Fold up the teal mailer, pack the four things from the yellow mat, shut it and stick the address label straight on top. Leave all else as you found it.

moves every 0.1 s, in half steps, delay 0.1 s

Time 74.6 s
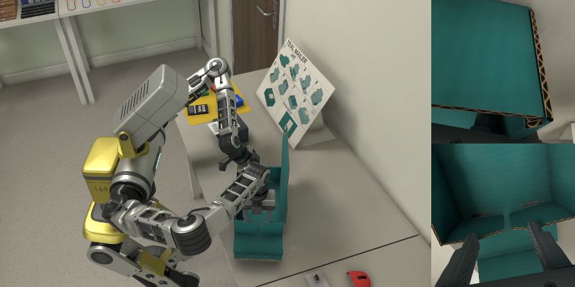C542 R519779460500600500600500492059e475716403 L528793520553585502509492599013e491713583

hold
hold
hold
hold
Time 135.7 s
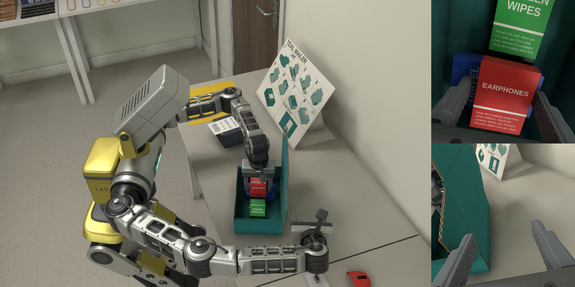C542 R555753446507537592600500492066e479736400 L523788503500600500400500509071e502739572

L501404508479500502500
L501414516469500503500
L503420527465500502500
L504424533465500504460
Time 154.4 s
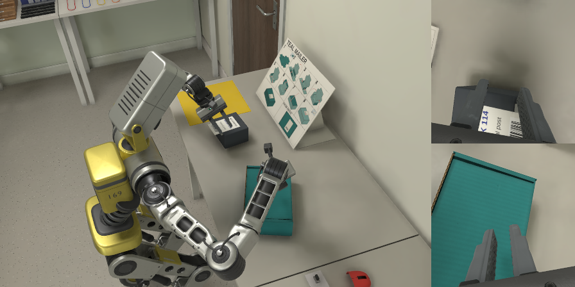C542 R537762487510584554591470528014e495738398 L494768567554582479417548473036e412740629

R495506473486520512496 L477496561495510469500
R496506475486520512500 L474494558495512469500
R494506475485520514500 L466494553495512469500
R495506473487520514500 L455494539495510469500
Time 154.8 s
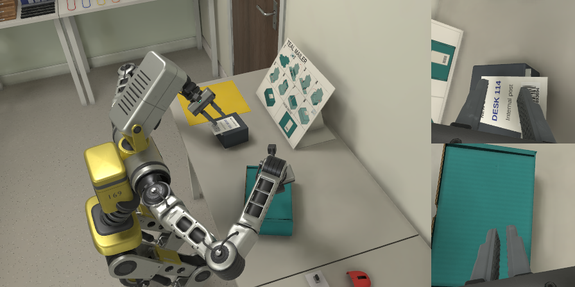C542 R536763481510589544597482515010e495737399 L488767580570566471428566478036e384743629

R495504473487520514497 L444494521495512469500
R495504473485520514500 L438496507495512469500
R495506473486518512495 L438500506495510469500e395496441
R496506475488518512500e500502498 L447506515497510469500e415522443
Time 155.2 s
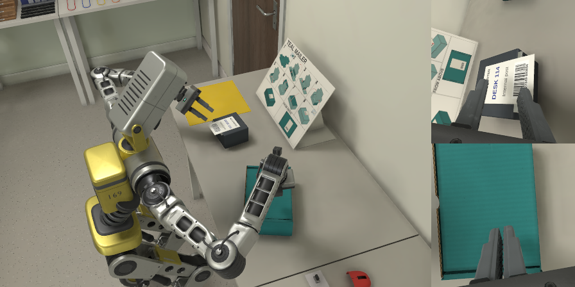C542 R535764475506594533600493502000e495737399 L476766584580547463444580480036e358740617

R496504477490518510500e500492500 L457510525497510471500e436544450
R498504486491512507500 L472508522498508479500e461538465
R499502492495506503500 L488504508500504490500e488518486
R500502498 L498502500500502498500e500502498
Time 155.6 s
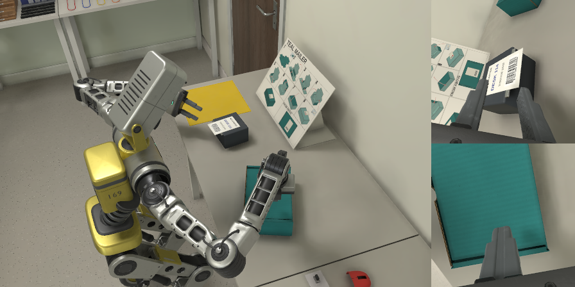C542 R534765471503597526600499491000e495735399 L468767588585530458459589481036e349747610

L500502498e504498503
hold
hold
hold
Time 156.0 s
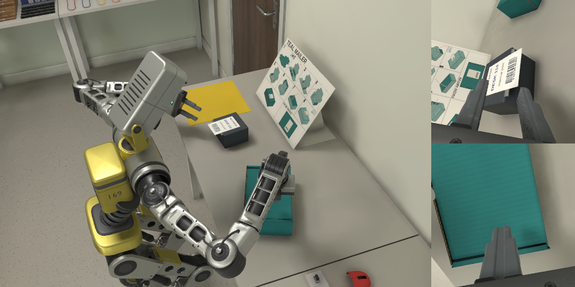C542 R534765470503597526600500491000e495736399 L468768588585530457459589481036e349747610

hold
L529532485
L558560469
L562548468
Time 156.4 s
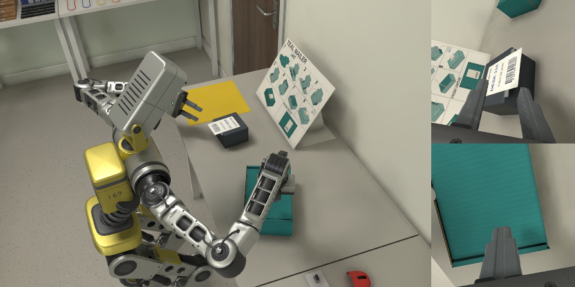C542 R534765470503597526600499491000e495736399 L472772586585530457459589481036e357746616

L551518474500498500486
L531500487
L511494496500500500476
L506490501
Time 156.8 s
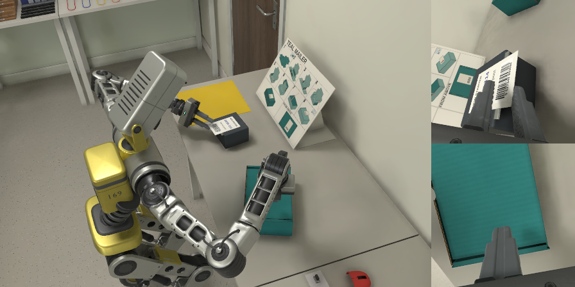C542 R534765471503597526600499491000e495736399 L481776581585530457459589481022e365744622

L502494500
L502494500
L502496500
hold
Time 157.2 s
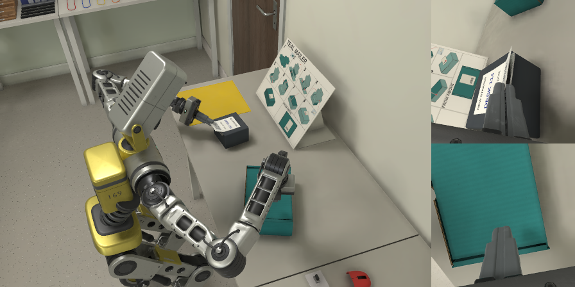C542 R534765470503597526600500491000e495736399 L482774582585530457459589481000e366744622

L502496500
L506478503
L510452504
L511426504
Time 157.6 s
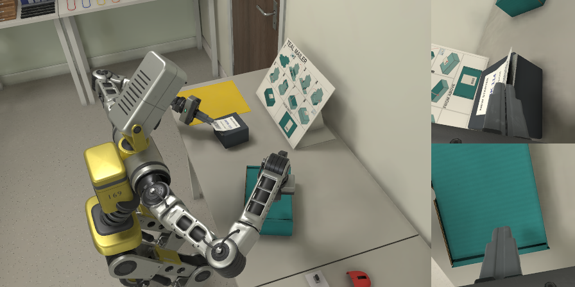C542 R534765471503597526600500491000e495736399 L482771582585530457459589481000e366743622

L508414501
L504442501
L502480500
hold
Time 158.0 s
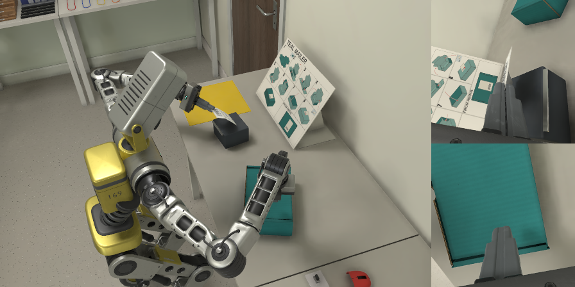C542 R534765470503597526600500491000e495736399 L484757582585530457459589481000e367743622

L500500500
L503500494
L526500468500506500500
L549500438500512500500
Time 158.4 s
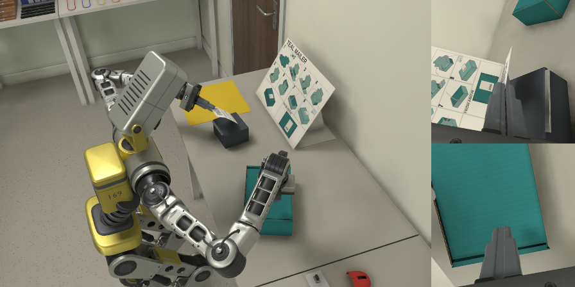C542 R534765471503597526600499491000e495736399 L485757581585530457459589481000e370743624

L560500421500514500500
L557500419500514500500
L551500417500514500500e609494517
L545500414500516500500e606494506
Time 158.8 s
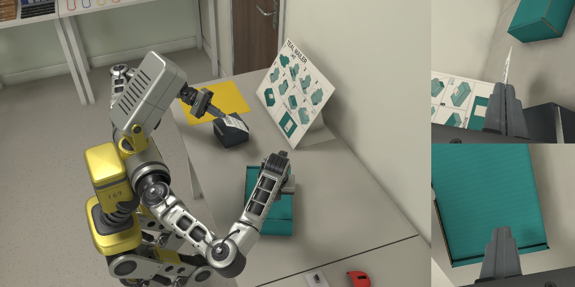C542 R534765471503597526600499491000e495735399 L497757564580530448457589486000e394743630

L540500411500516500500e606496498
L536500409500514500500
L534500408500514500500
L534500408500514500500
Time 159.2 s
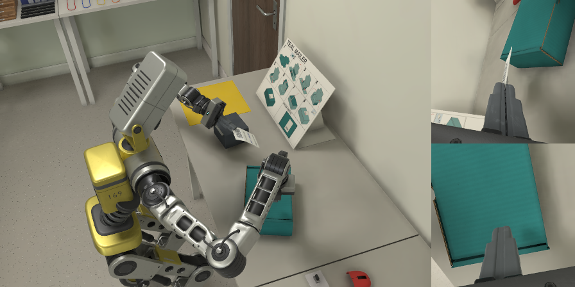C542 R534765470503597526600500491000e495736399 L506757544573531439455589491000e418743628

L536500409500514500500
L534500408500514500500e597506458
L534500408498514500500e589500453
L534500410500516500500e582500451
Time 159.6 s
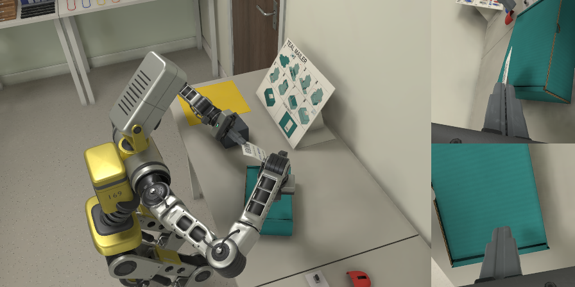C542 R534765471503597526600500491000e495736399 L514757524565531431454589496000e439745620

L534500410500516498500e576498446
L534500408500514498500e573494440
L534496408500514500500
R501502506 L529508416500514500500
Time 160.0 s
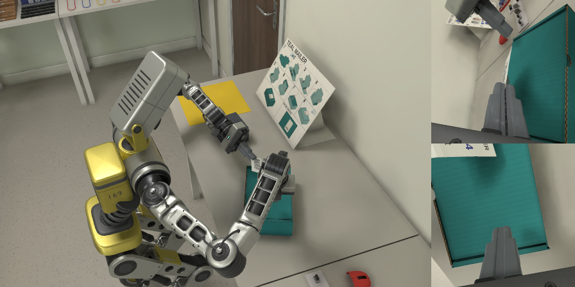C542 R534765471503597526600500491000e495736399 L520757506558530425455589501000e452744610

R513508541 L511542451
R525516577 L490576488
R530520595 L485570505
R527524588500498500500 L487546504
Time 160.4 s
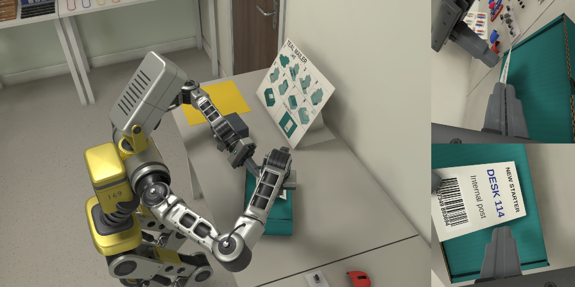C542 R538768482503597526600500491000e504734409 L522768495553530421455589504000e458754602

R517538554 L494522501
R507550519
R502542500
R500528498
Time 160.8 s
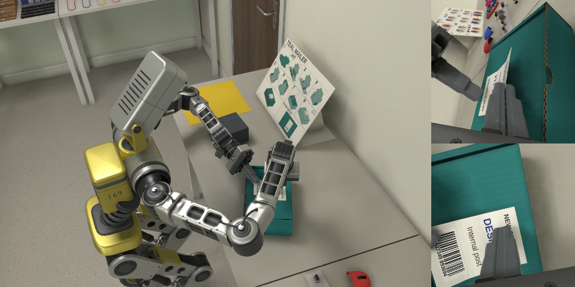C542 R541776492502597525600500492000e508736414 L521772495554530421455589504000e457756602

hold
R500514498 L498500500500502502500
hold
hold
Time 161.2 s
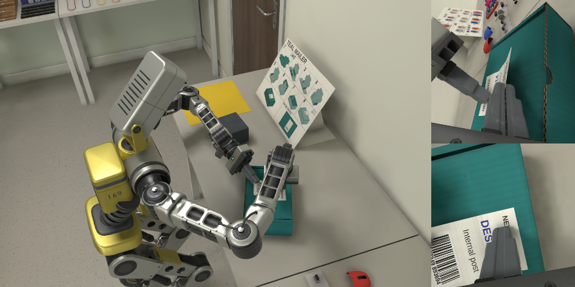C542 R541777491503596526600499491000e508736413 L521772495553531421455589504000e458755602

L500500500500500500518
hold
hold
L500500500
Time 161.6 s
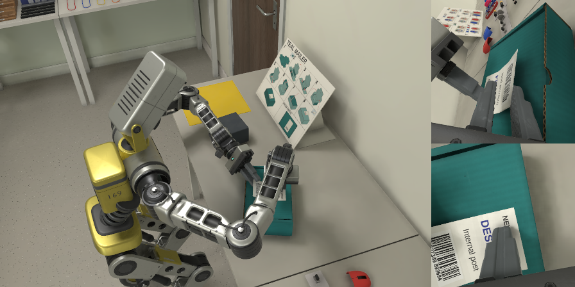C542 R541777491503596526600499491000e508736413 L521772495553531421455589504018e458756602

L500500502
L495500515
L488500532
L486498554e466466545
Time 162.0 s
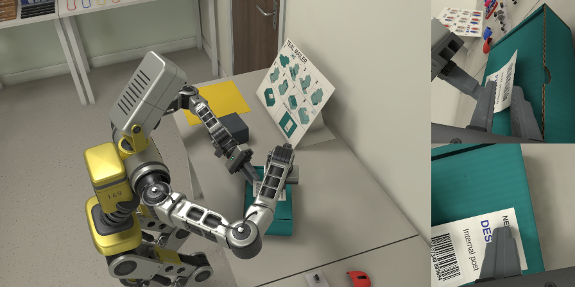C542 R541777491503596526600499491000e508736413 L520772497553531421455589504018e455755605

R500512500e500494500 L490494569e461440550
R500502500 L497490564
R500490500 L501488551500502500500
R500476500 L504486545
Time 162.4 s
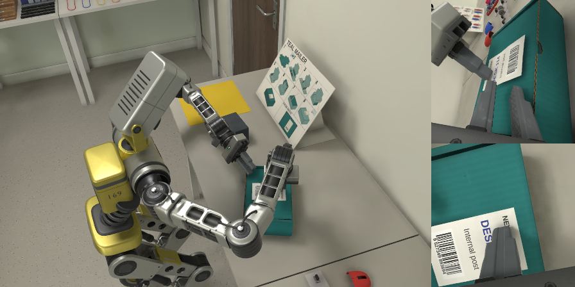C542 R541777491503597526600499491000e508735413 L518770509553530421455589504018e449745612

R480478501 L510478557500498500500e484342475
R442498504 L516470572500498500500e475366469
R438516504 L515468576e470402474
R467528502 L519464576e469438489
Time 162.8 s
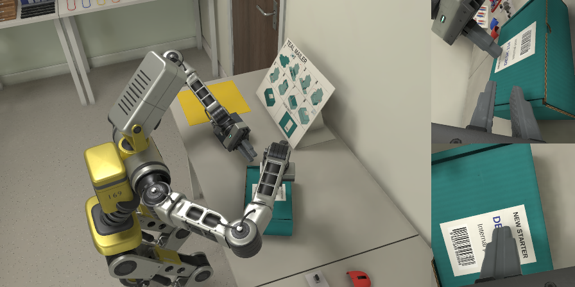C542 R533775492503597526600499492000e506735411 L521765524553530421455589503018e443711608

R494528501 L523464575500500500532e471468501
R502516500 L525464575e477480504
R502502500 L520474558500500502500e486486500
R502482500 L512488526
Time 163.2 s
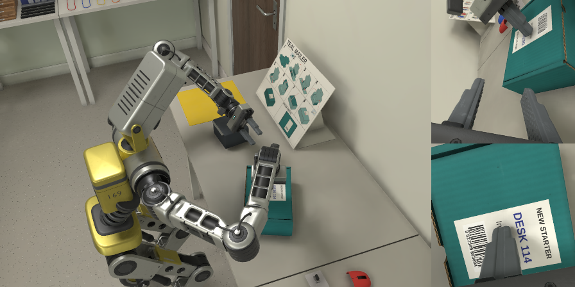C542 R531777492503597526600499491000e506735411 L525756540553530421455589504050e437705608

R479474502
R440488504
R436514505
R467530502
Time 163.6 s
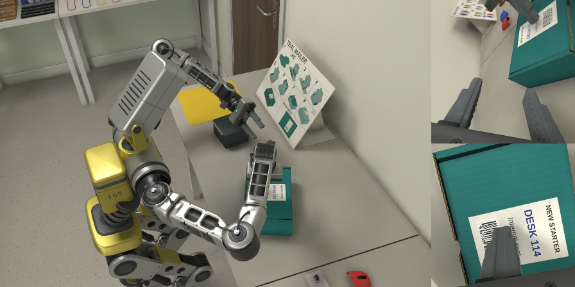C542 R523775493503597526600499492000e505735409 L526756542553530421455589504050e437705608

R492530501
hold
R502500500
R502476500
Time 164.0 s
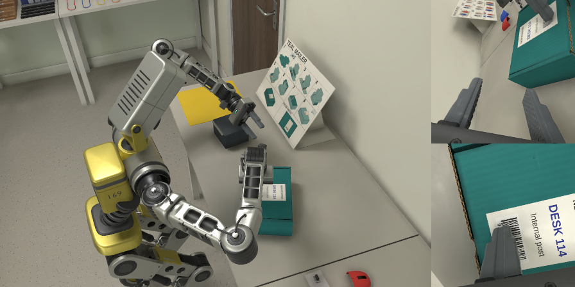C542 R521778493503597526600499491000e504736409 L526756542553530421455589504050e437705608

R501452484
R496440455
R496450428
R497470414
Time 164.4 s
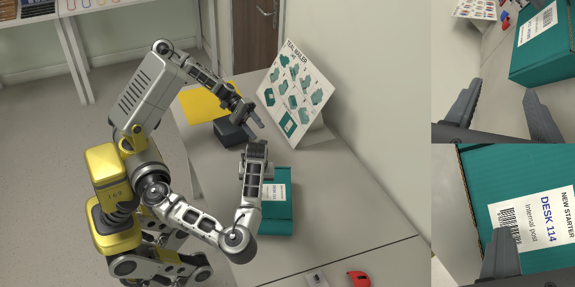C542 R520768486503597526600499491000e500734403 L526756542553530421455589504050e437705608

R498484408
R498490408
R496494408500500500540
R498496406500500500540
